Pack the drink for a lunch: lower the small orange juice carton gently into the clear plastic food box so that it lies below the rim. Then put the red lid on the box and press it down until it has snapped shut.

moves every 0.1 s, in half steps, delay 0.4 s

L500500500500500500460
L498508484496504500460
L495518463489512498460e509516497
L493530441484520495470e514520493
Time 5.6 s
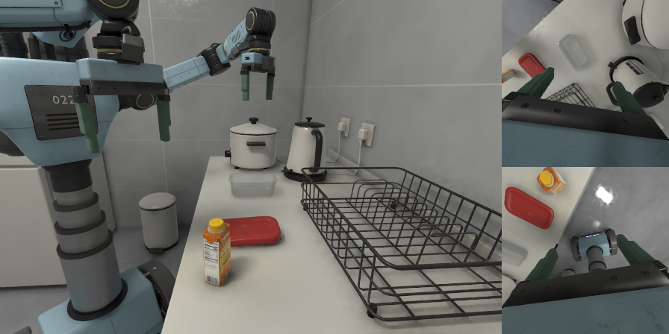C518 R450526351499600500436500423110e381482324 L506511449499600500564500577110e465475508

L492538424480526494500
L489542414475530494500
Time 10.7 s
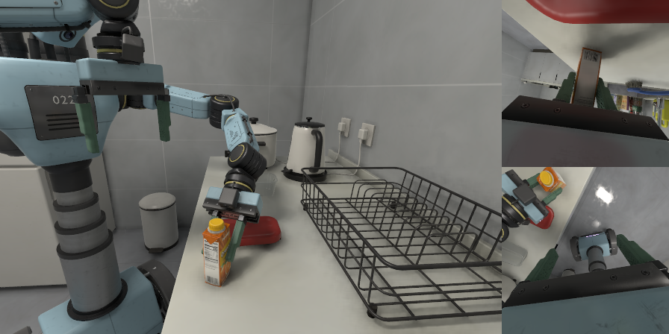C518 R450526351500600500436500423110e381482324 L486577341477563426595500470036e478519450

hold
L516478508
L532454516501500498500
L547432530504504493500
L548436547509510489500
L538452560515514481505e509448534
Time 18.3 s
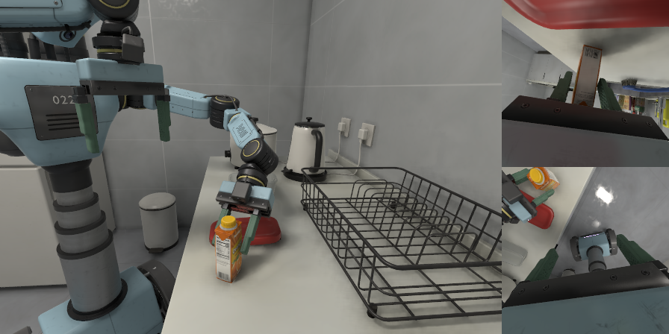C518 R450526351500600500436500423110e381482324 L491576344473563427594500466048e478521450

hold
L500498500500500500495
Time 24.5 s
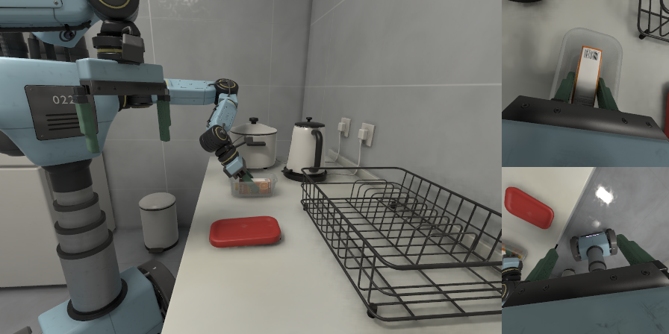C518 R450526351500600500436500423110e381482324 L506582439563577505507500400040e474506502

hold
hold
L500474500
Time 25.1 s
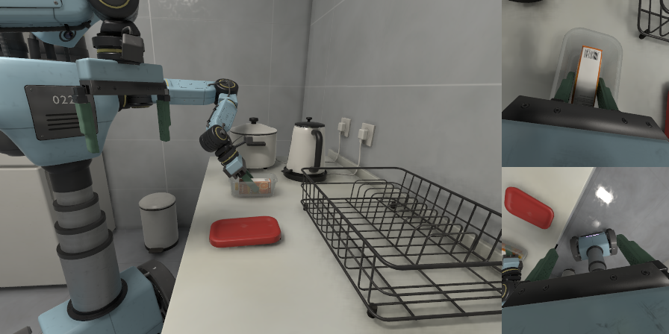C518 R450526351500600500436500423110e381482324 L506582438563577505507500400040e474506502

L494438453500500519500
L492474419498500525500
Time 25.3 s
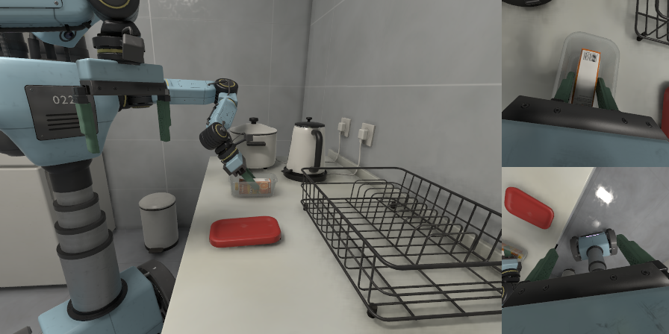C518 R450526351499600500436500423110e381482324 L506577438563577505507500400040e473505504

L491500399498500529500
L489512395498500529540
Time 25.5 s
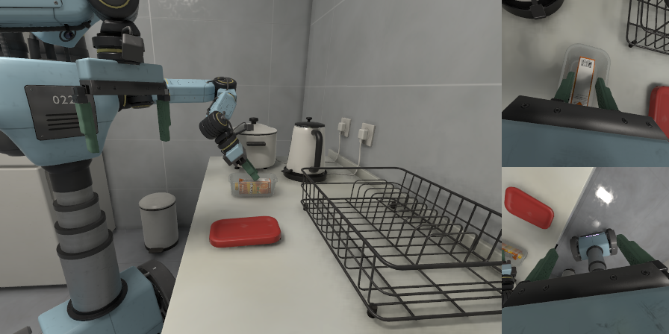C518 R450525351500600500436500423110e381482324 L506567437560580505508500400040e472502506

L488516393496500528540
L489516395497498527540
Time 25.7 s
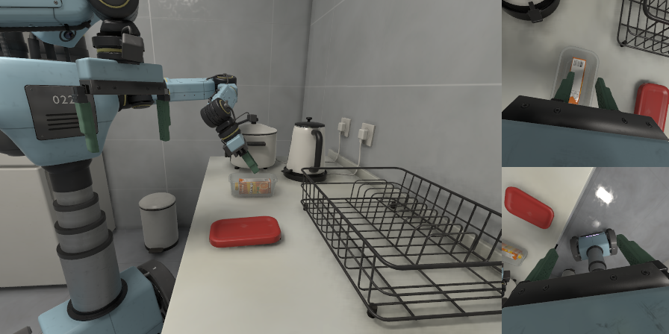C518 R450525351500600500436500423110e381482324 L505564432555583504508500400040e474501503

L489516395499500528540
L489516395498500529536e503510395
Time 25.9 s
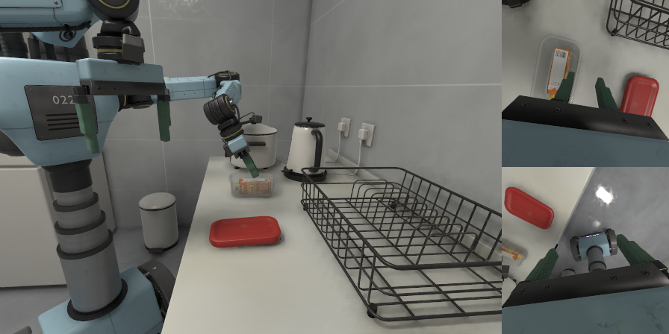C518 R450526351500600500436500423110e381482324 L504565418543590504508500400045e479498488

L490516396496500528500e495510400
L491514404495500526500
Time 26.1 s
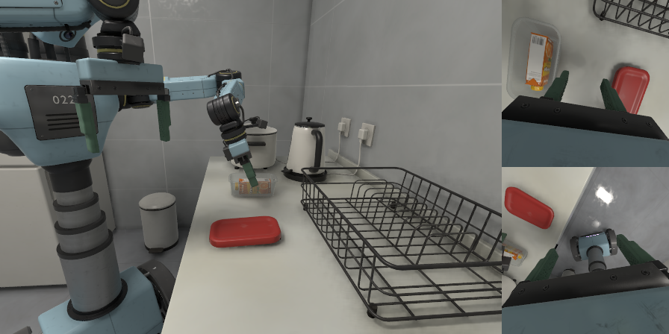C518 R450526351500600500436500423110e381482324 L503567406533594503509500400074e481498477

L493512426497500519500
L495506452499500513500
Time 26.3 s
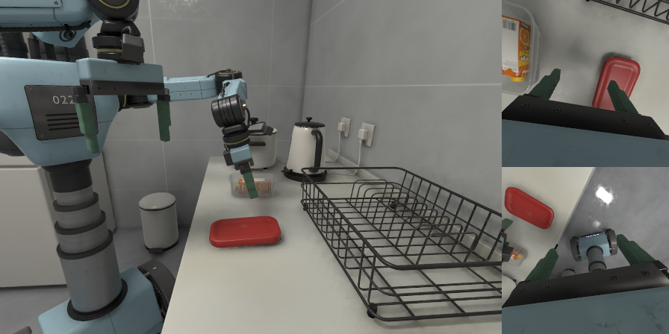C518 R450525351500600500436500423110e381482324 L502569395522597503509501400103e481499465

L499502476
L500502488499498502500
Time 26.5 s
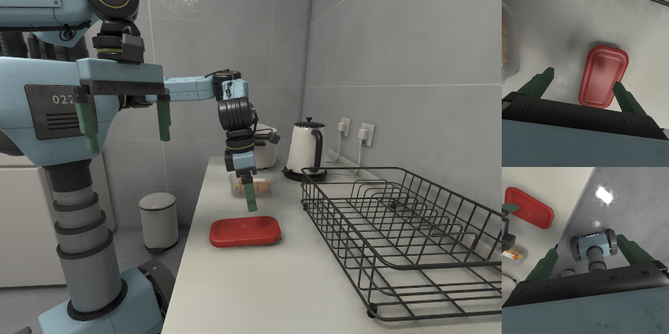C518 R450526351499600500436499423110e381482324 L501570384513599501509500400110e480501455

hold
hold
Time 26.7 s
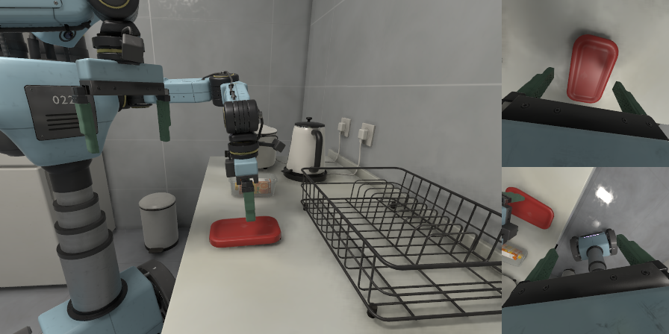C518 R450526351500600500436500423110e381482324 L500571378507600501509500400110e479503449

L500500500
hold
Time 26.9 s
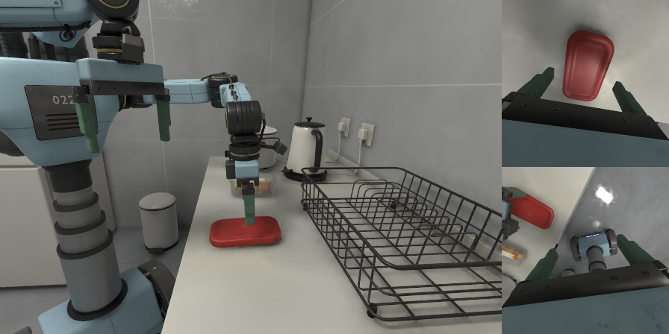C518 R450526351500600500436500423110e381482324 L500571377506600501509500400110e479503447

hold
L502524501
L505546503
L505560503499500502500
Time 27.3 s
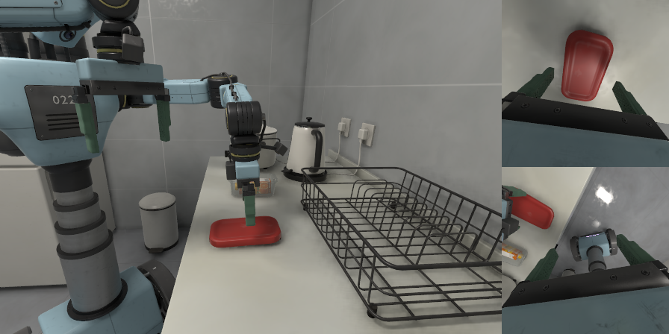C518 R450526351500600500436500423110e381482324 L500571377506600501510500400110e479503447

L504558500499500502495
L503546499
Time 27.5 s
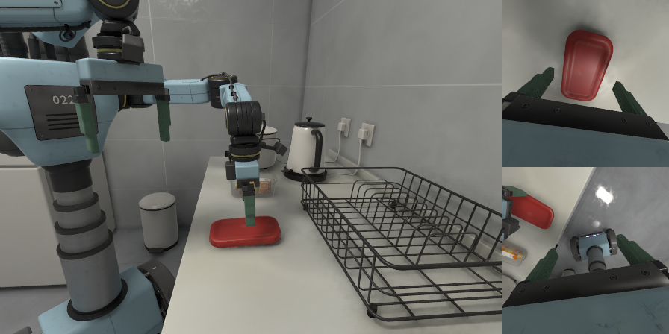C518 R450525351500600500436500423110e381482324 L500573377506600501510500400110e479504447

L503530499500500500496
L500516500
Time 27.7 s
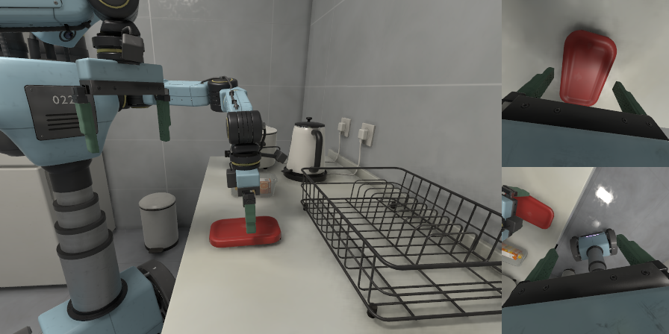C518 R450526351500600500436500423110e381482324 L501579377506600500510500400110e479508447

hold
hold
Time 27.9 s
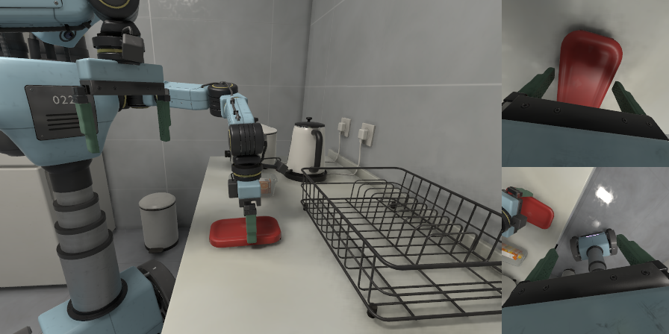C518 R450526351500600500436500423110e381482324 L501585377505600500510500400105e478511446

L500500500500500500495
hold
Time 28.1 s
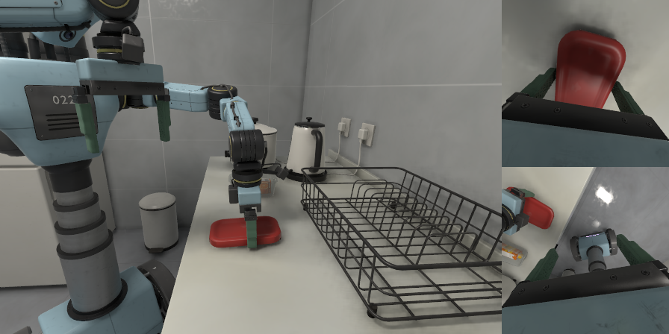C518 R450526351500600500436500423110e381482324 L502587377505600500510500400104e478512446

L502500501500500500495
hold
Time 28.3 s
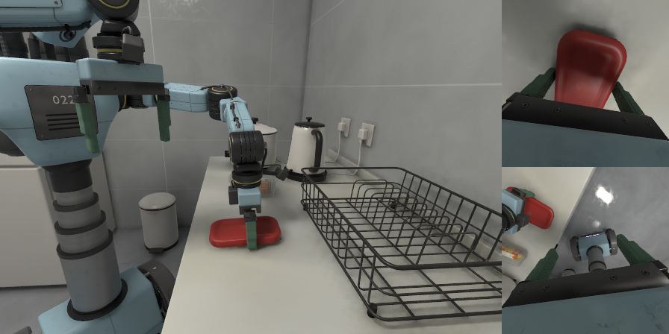C518 R450526351500600500436500423110e381482324 L501587377505600500510500400104e478512446

hold
hold
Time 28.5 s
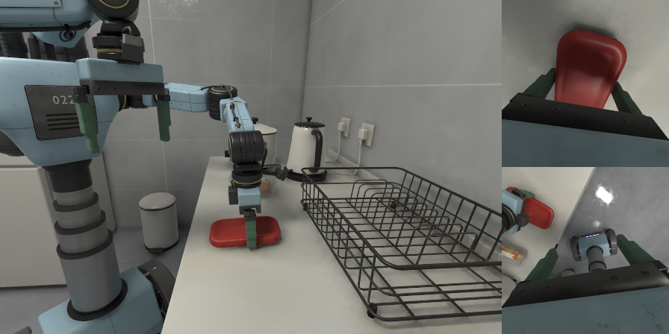C518 R450526351500600500436500423110e381482324 L501587377505600500510500400099e478512446

L500476500500500500495e501482506
L500452504e504466512
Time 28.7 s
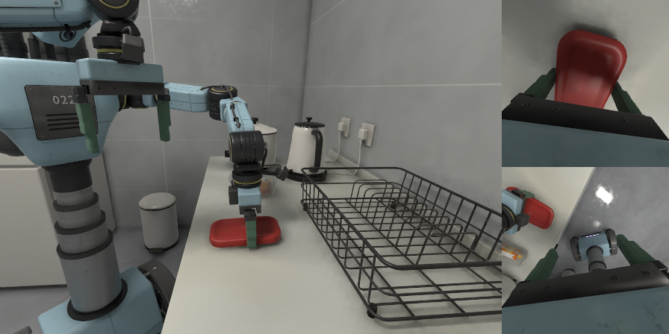C518 R450526351500600500436500423110e381482324 L502587377505600500510500400097e478512446

L501434524
L501434550
L503450573501502503500
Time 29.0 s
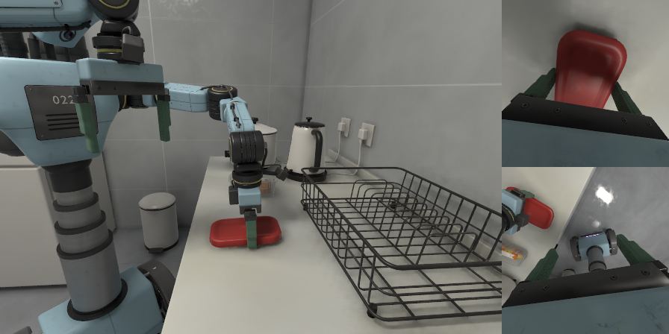C518 R450526351500600500436500423110e381482324 L502587377505600501510500400097e478511446

L503468588500502504500
L503478595
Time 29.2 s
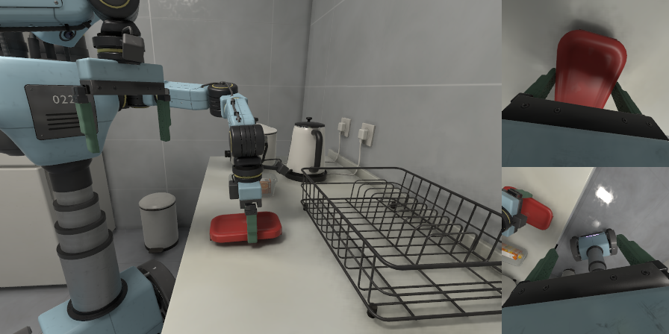C518 R450525351500600500436500423110e381482324 L501580378506600500510500400097e479506449

L502478596500500504500
L504478598e494484591
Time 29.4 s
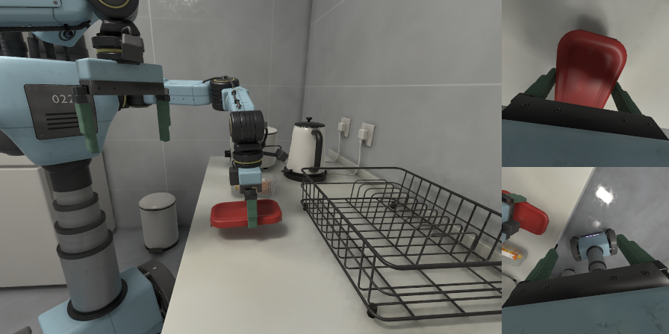C518 R450526351500600500436500423110e381482324 L502575383506600500510500400097e480504453

L505480596502502504500
L503480595502502504500
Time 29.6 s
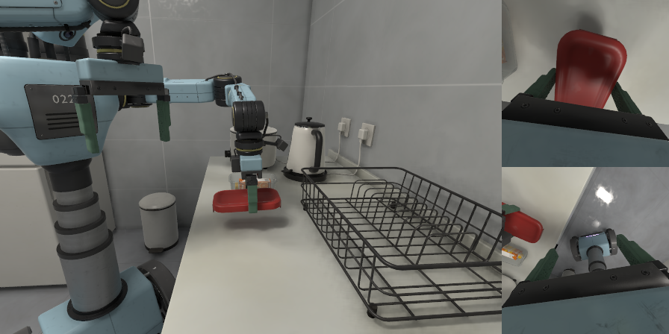C518 R450526351500600500436500423110e381482324 L502570394504600500509499400097e482502468

L503480588501502503500
L502486568501500503500
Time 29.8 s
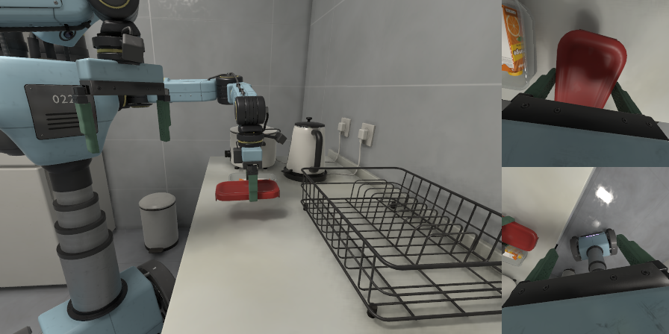C518 R450526351500600500436500423110e381482324 L502568405503600499509499400097e481501478

L502492542501500503500
L503494521
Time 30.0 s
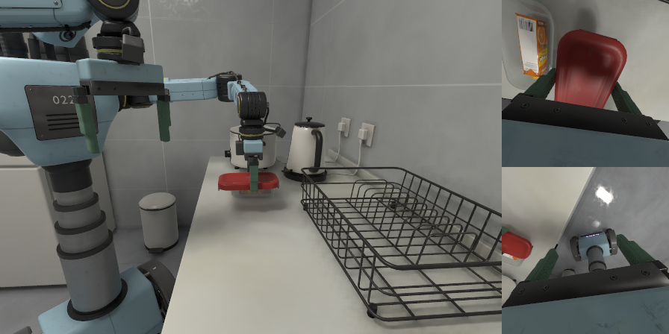C518 R450526351499600500436500423110e381482324 L502567413502600500508499400097e480500483

L501496510
hold
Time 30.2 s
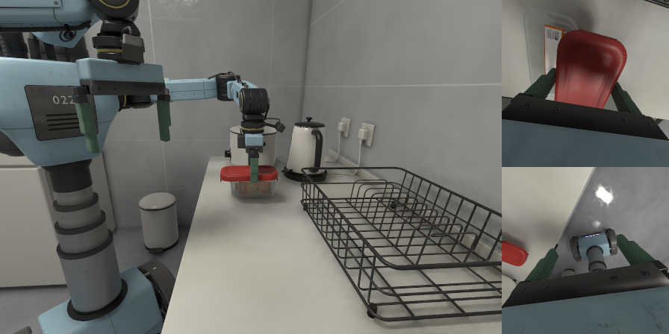C518 R450525351500600500436500423110e381482324 L503564424501600499507499400097e477501495

hold
L502500501
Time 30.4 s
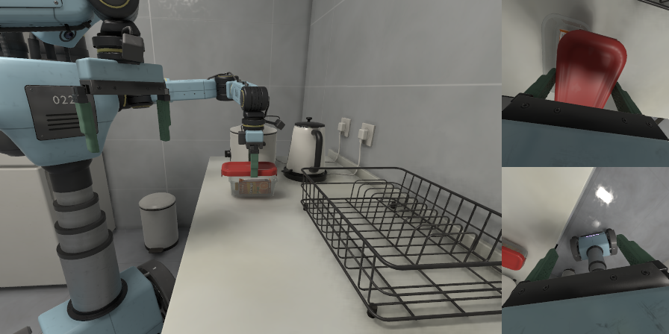C518 R450526351500600500436500423110e381482324 L503563428500600500507500400097e476501497

hold
hold
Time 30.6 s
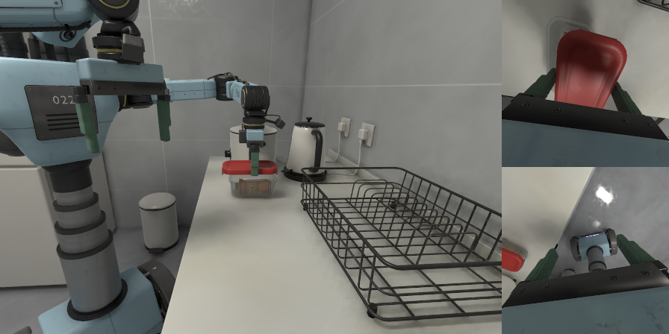C518 R450526351500600500436500423110e381482324 L503563429500600500507500400097e476501498

hold
L506506513505500503500
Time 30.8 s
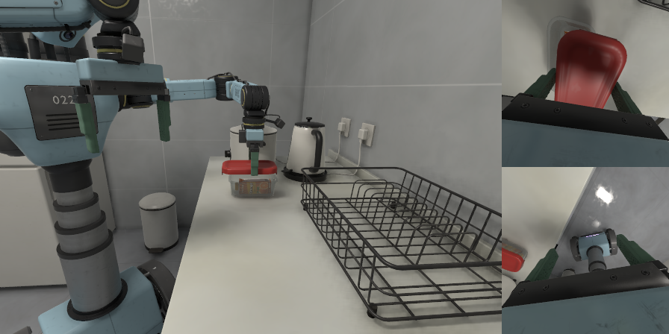C518 R450526351500600500436500423110e381482324 L503563429500600500507500400097e476501498

L513512528510500506500
L518516538515498510500
L518518538518498509500
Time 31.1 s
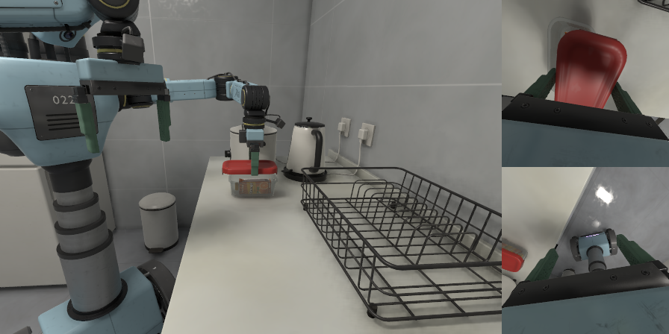C518 R450526351500600500436500423110e381482324 L503563429500600500507500400097e476501498

L513522528513500506500
L506526513
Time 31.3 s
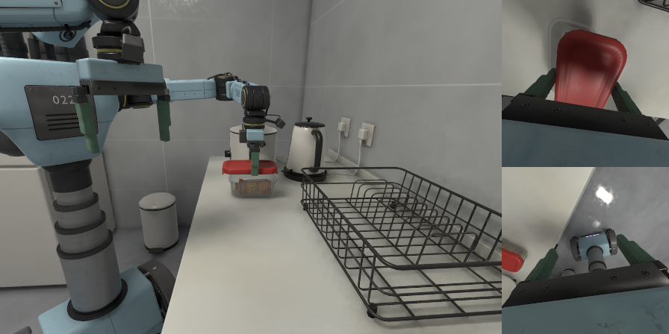C518 R450526351500600500436500423110e381482324 L504564431498600502507502400097e476501497

L502528504
L502526501
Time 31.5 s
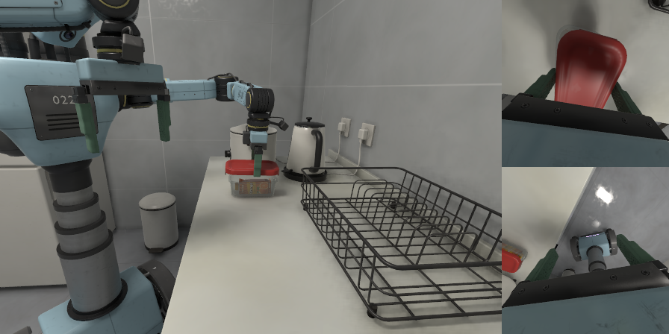C518 R450526351500600500436500423110e381482324 L506565435494600508508508401097e477502496

L500520500
L498512499
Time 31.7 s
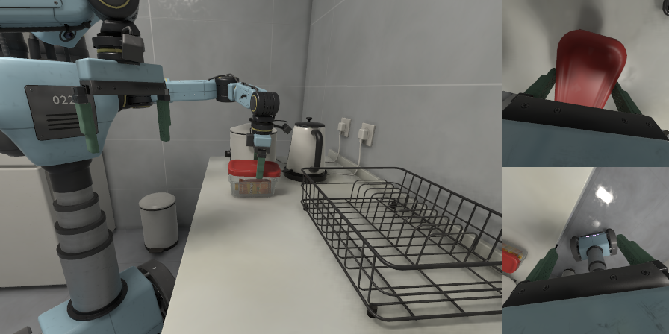C518 R450526351500600500436500423110e381482324 L507568437493599512508513401097e477502496

L494504498
L491502499
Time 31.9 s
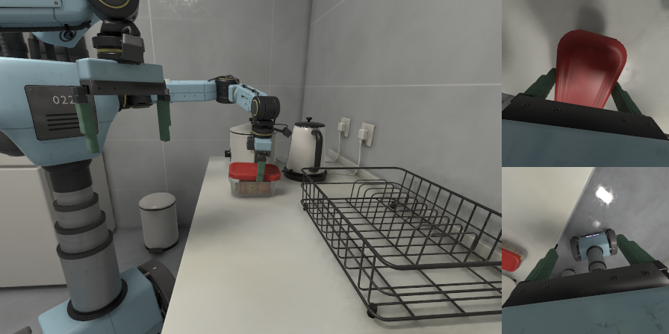C518 R450526351500600500436500423110e381482324 L507571438493599512508513401097e477504496

L493500503
L497500505
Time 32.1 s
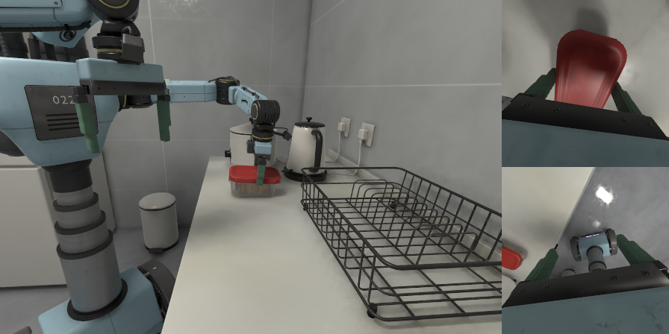C518 R450526351500600500436500423110e381482324 L507573438493599512508512401097e477504496

L498500506
L498500506
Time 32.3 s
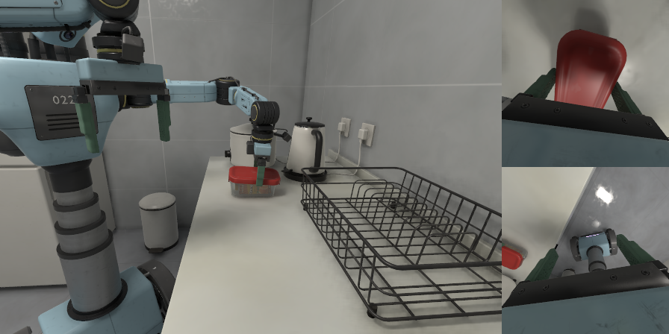C518 R450526351500600500436500423110e381482324 L506573438493599512508512401097e477504496

L498502506497500498500e495492511
L498504503492500495500e494496517
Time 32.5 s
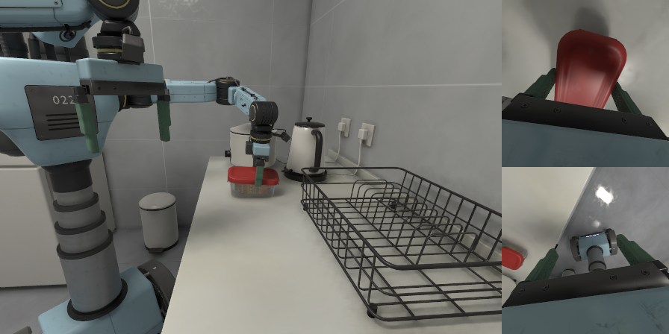C518 R450526351500600500436500423110e381482324 L506573438493599512508512401097e477504496

L499506502490498494500
L499508502490498494500
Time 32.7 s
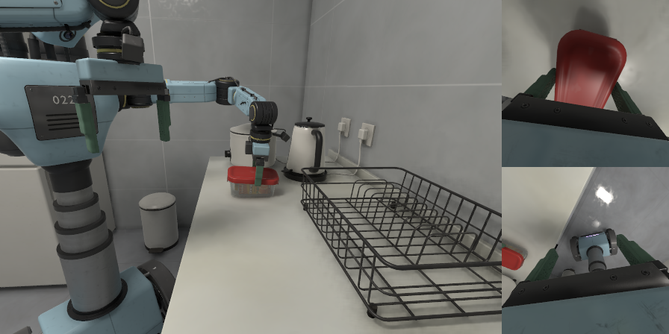C518 R450526351500600500436500423110e381482324 L506573438493599512508512401097e476504497

L499506502490500494500
L499506502490500494500
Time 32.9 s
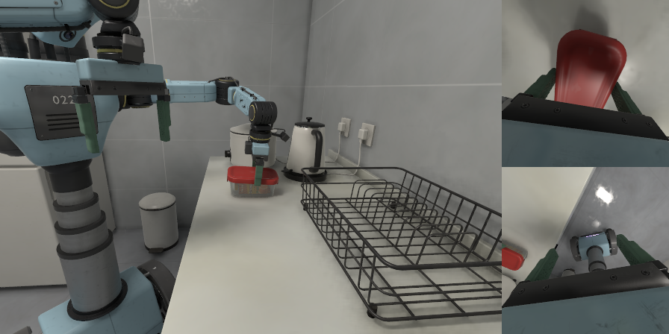C518 R450525351500600500436500423110e381482324 L505573439494599510508510401097e476503499

L499506502
L500506500498500499511
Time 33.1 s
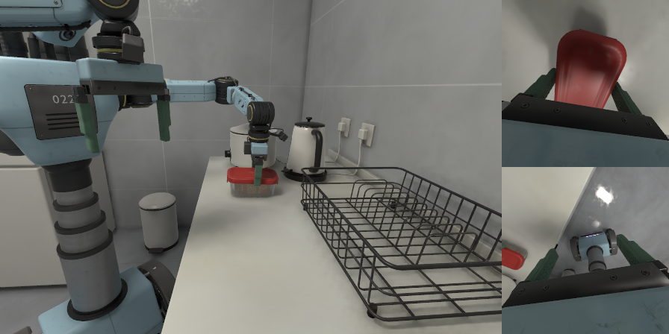C518 R450526351500600500436500423110e381482324 L505574439496600507508507401097e475504500

hold
hold
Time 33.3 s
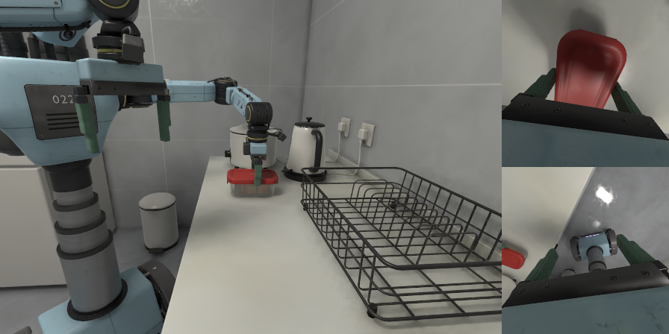C518 R450526351500600500436500423110e381482324 L505575439499600502509502400097e473504504

hold
L500496500
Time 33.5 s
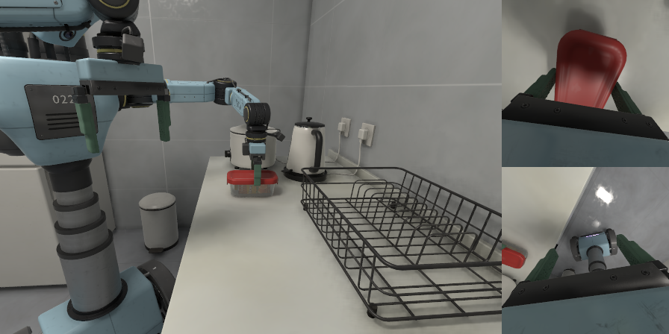C518 R450526351500600500436500423110e381482324 L505575439501600500509500400098e473505504

L500476500
L499456502
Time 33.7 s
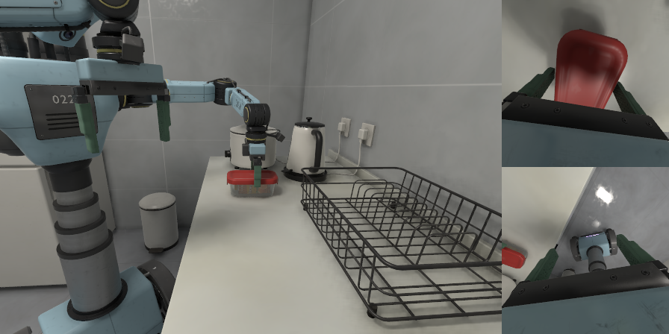C518 R450526351499600500436500423110e381482324 L505576439501600500509500400108e473505504

L499452502
L500460500
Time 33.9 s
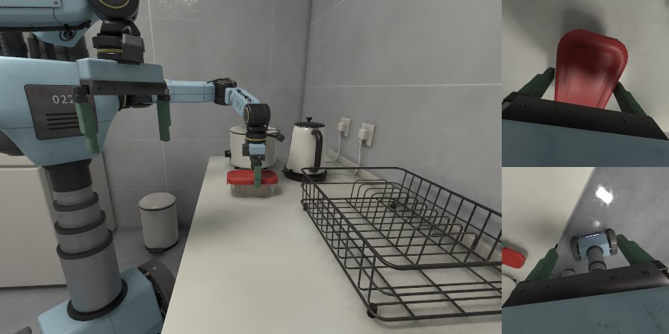C518 R450526351500600500436500423110e381482324 L505576439500600500509500400108e473505504

L500476500
L500490500
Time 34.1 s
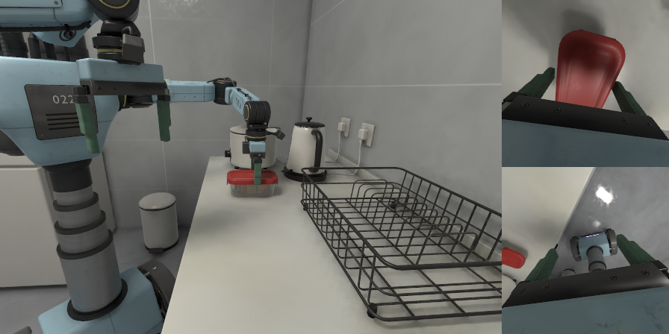C518 R450526351499600500436500423110e381482324 L505571439501600500509500400108e473504505

hold
hold
